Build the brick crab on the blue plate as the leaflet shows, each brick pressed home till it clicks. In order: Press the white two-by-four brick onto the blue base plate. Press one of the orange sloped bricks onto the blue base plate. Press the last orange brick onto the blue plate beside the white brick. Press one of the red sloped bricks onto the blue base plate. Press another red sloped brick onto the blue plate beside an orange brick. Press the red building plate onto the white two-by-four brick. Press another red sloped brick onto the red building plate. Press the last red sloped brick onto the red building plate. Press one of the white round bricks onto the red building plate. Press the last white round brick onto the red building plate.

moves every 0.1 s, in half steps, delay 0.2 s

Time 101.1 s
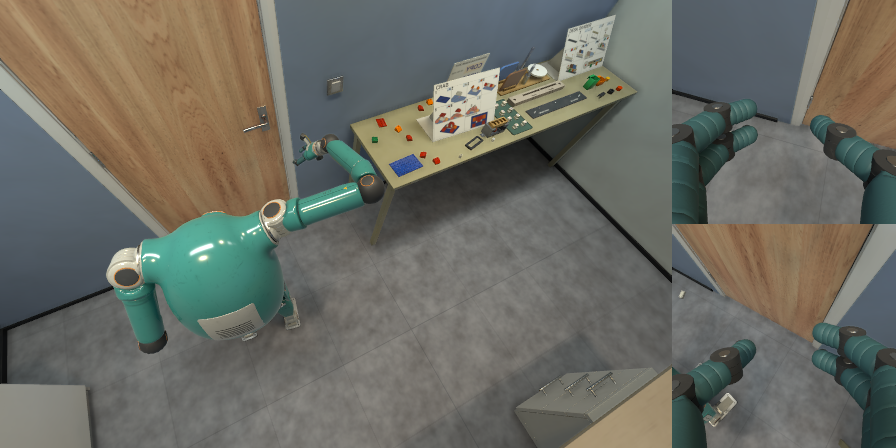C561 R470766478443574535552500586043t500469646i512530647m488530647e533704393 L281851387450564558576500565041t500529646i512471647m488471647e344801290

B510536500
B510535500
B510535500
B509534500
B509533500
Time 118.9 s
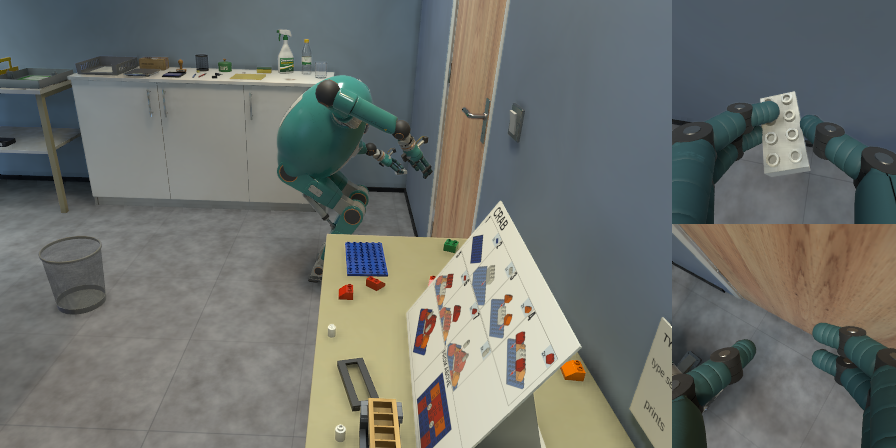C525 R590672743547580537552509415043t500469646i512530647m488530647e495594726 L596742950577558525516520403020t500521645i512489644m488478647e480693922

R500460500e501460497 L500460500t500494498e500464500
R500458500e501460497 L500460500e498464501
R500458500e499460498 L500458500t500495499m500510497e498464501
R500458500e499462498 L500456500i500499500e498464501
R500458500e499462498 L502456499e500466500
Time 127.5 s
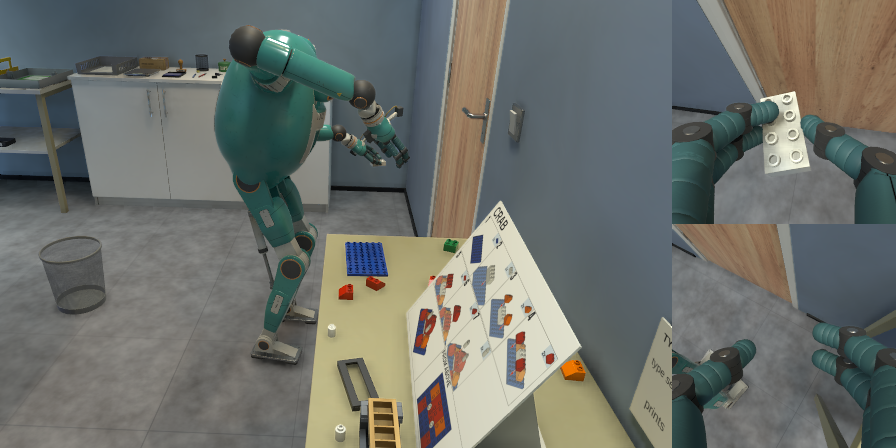C525 R542615597546581537552509415043t500469646i512530647m488530647e446541575 L548685804577559526517521404021t500521646i512488644m488479647e431642775

B494458501
B494458500
B493459499
B493459500
B493459500
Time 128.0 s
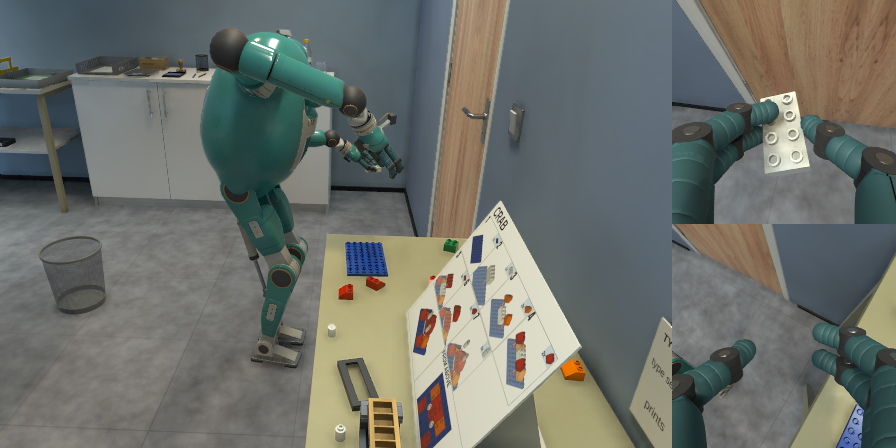C525 R536616575546581537552509415043t500469646i512530647m488530647e439541554 L541685783577559526517521404021t500521646i512488644m488479647e424642754

B493459500
B493459500
B494459500
B494460500
B494461500
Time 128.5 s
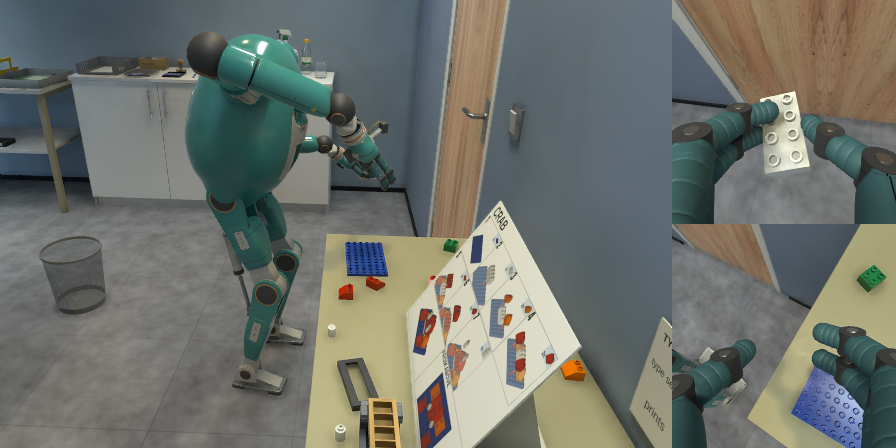C525 R529615556546581537552509415043t500469646i512530647m488530647e433541536 L535685763577559526517521404021t500521646i512488644m488479647e418642736

B493461500
B493461500
B494461500
B494462500
B494463500
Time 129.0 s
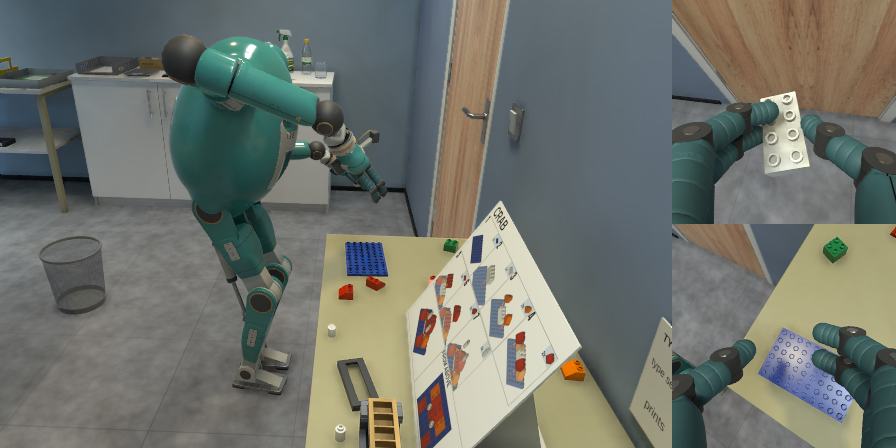C525 R522615533546581537552509415043t500469646i512530647m488530647e425541512 L527685741577559526517521404021t500521646i512488644m488479647e410642712

B494463500
B494463500
B494464500
B494465500
B495466500
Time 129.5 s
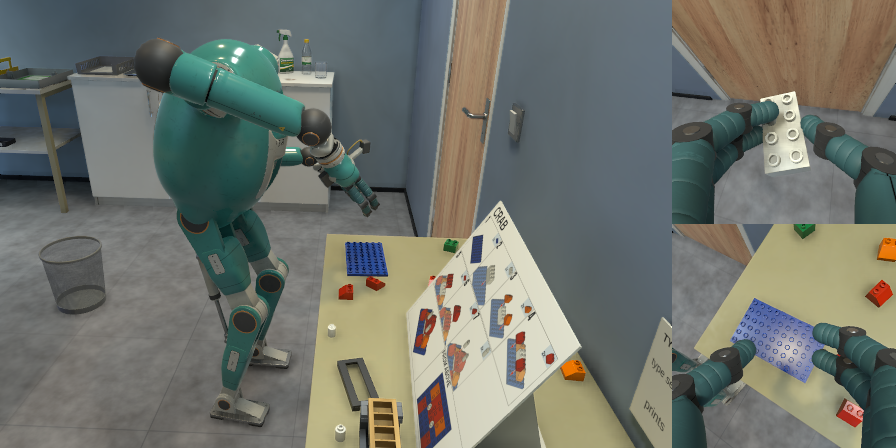C525 R515615514546581537552509415043t500469646i512530647m488530647e419541492 L521685721577559526517521404021t500521646i512488644m488479647e404642692

B495467500
B495467500
B495468500
B495469500
B495470500
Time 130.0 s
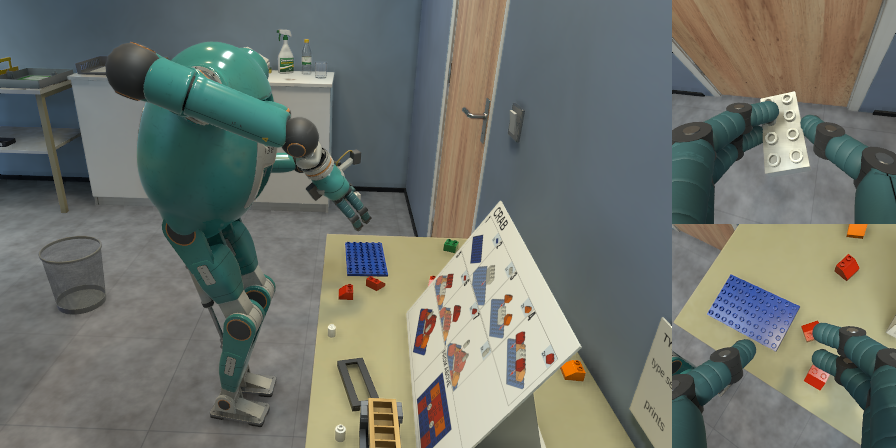C525 R510615496546581537552509415043t500469646i512530647m488530647e414541475 L515685704577559526517521404021t500521646i512488644m488479647e398642675

B495470500
B495471500
B495472500
B495473500
B496474500
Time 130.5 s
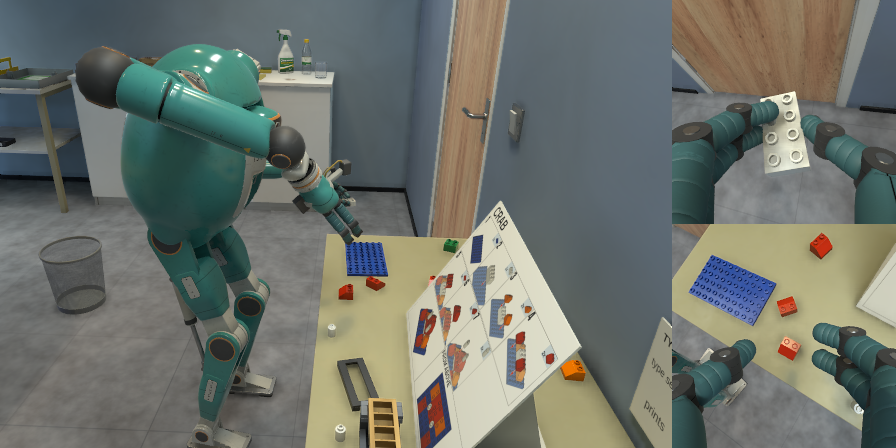C525 R505615481546581537552509415043t500469646i512530647m488530647e408541459 L510685688577559526517521404021t500521646i512488644m488479647e393642659

B496475500
B496476500
B496477500
B497478500
B497479500
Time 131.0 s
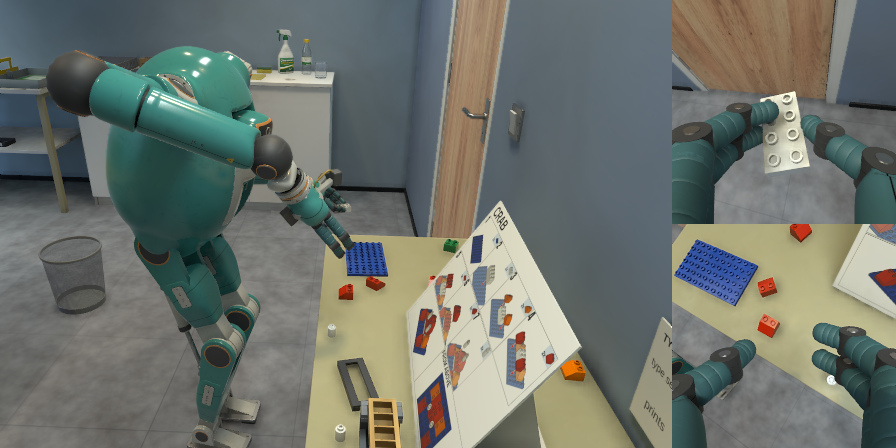C525 R500615468546581537552509415043t500469646i512530647m488530647e404541446 L506685675577559526517521404021t500521646i512488644m488479647e389642646

B497480500
B497481500
B497482500
B497484500
B497485501
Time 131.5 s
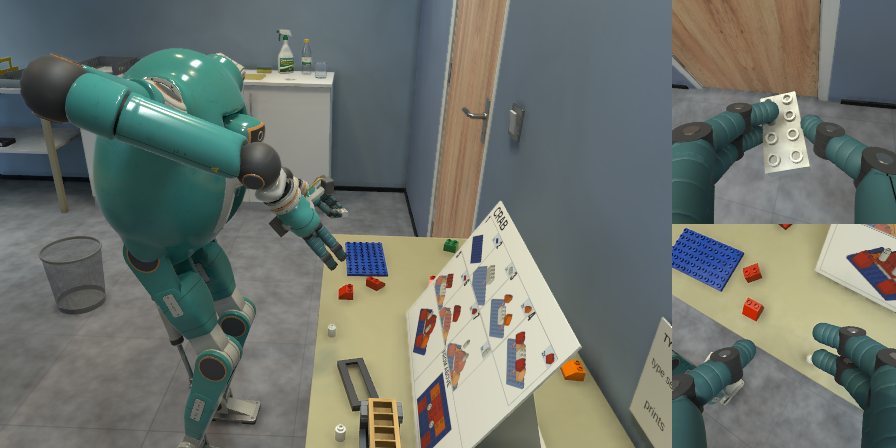C525 R497615458546581537552509415043t500469646i512530647m488530647e401541436 L503685665577559526517521404021t500521646i512488644m488479647e386642636

B498486500
B498487500
B498488500
B498489500
B498490500
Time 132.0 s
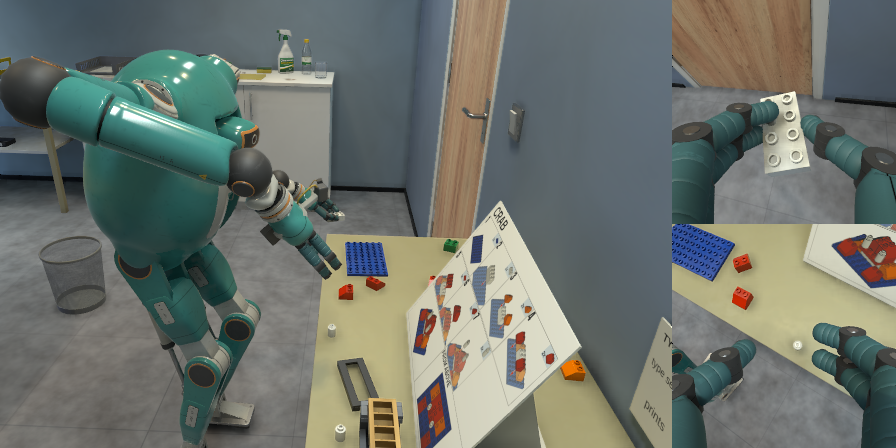C525 R495615451546581537552509415043t500469646i512530647m488530647e399541429 L500685658577559526517521404021t500521646i512488644m488479647e383642629

B499491500
B499493500
B499494500
B499495500
B500497500
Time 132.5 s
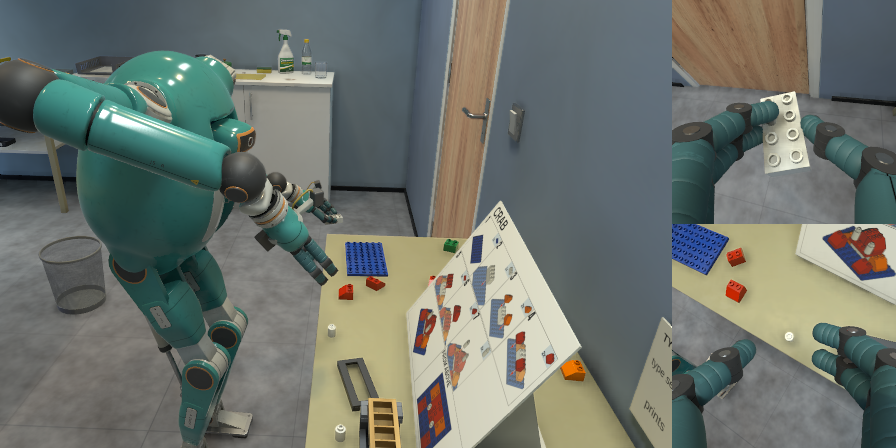C525 R494615446546581537552509415043t500469646i512530647m488530647e397541425 L499685654577559526517521404021t500521646i512488644m488479647e382642625

B500498500
hold
hold
L510474497500510500500
L522448490500520500500
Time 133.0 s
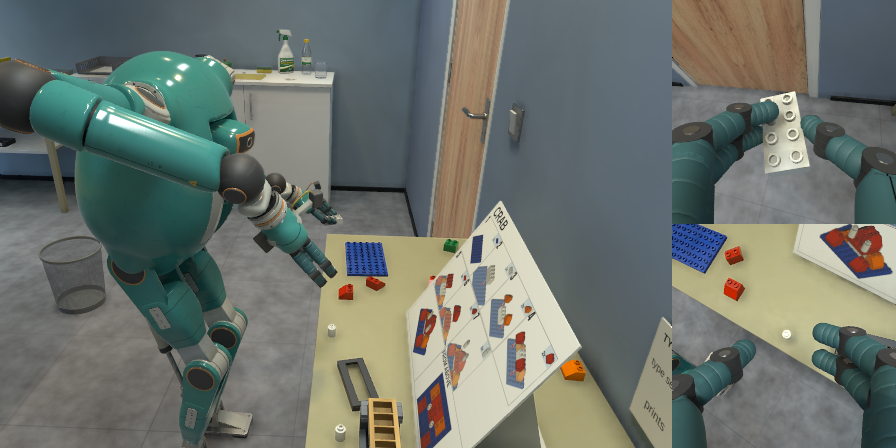C525 R493615445546581537552509415043t500469646i512530647m488530647e397541424 L499685653577559526517521404021t500521646i512488644m488479647e382642624

L531430481500528500500
L535420472502532499500
L536416461502534499500
L534420453500536500500e544482595
L533424446500536500500e553480590
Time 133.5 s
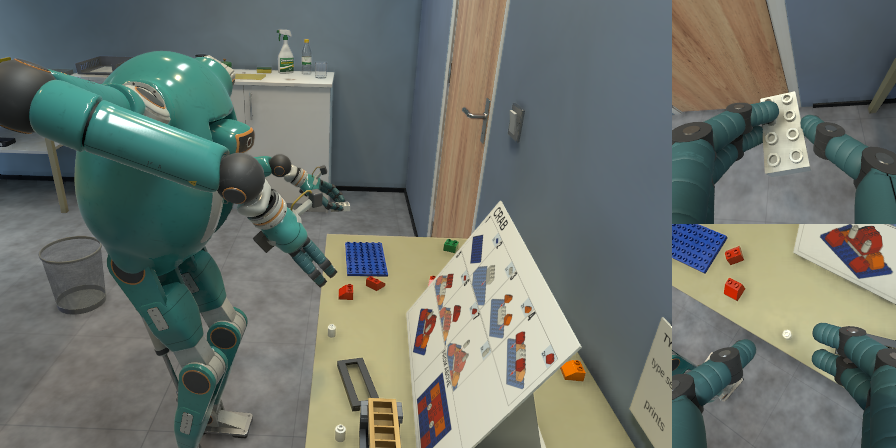C525 R493615445546581537552509415043t500469646i512530647m488530647e397541424 L507667646581558506492521403021t500521646i512488644m488479647e386640645

L530428441501536497500e558482575
L528434433501536497500e564484561
L527438427500536500500e573486552
L527440422500534500500e581488541
L522450418500534500500
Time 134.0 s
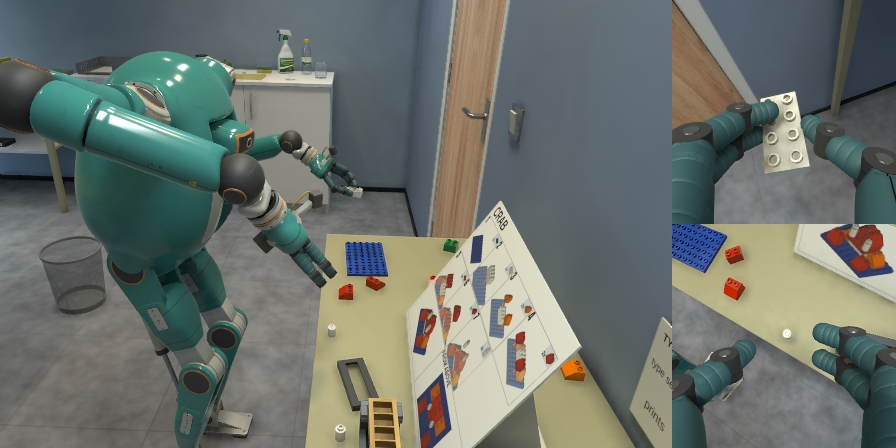C525 R493615445546581537552509415043t500469646i512530647m488530647e397541424 L515648628579558479460522411021t500521646i512488644m488479647e403635664

L520454414501536497500
L519456413501536497500
L517462409500536500500
L515468406500536500500
L514472404500536500500
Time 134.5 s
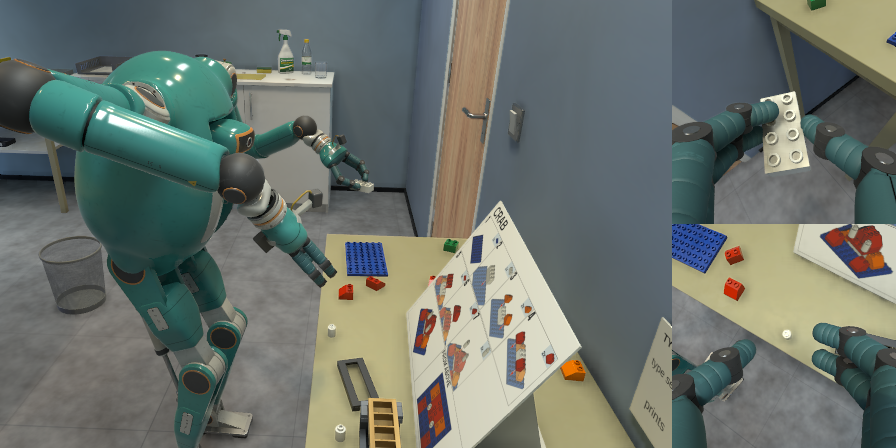C525 R493615445546581537552509415043t500469646i512530647m488530647e397541424 L521636604568558455433523429021t500521646i512488644m488479647e426633669

L512478403500536500500
L511482401501536497500
L510488400501536497500
L508494400502536499500
L505500400500536500500
